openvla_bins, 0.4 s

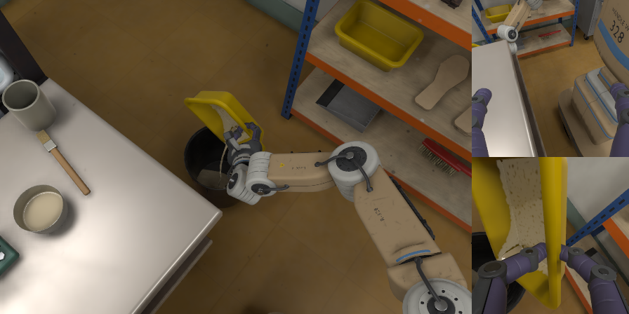R 21 -78 1125, 0 -62 78, 87 -39 -30, 0, tips 0 -8 145, 0 7 146. L -204 319 526, 70 -20 68, 54 78 -33, 126, tips 0 75 146, 0 -74 147. Camera 1516, 1 -41 -91

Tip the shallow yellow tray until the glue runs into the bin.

118 141 118 158 139 102 0 128 128 128 128 128 128 128 128 128 128 128 128 255 128 128 128 128 128 128
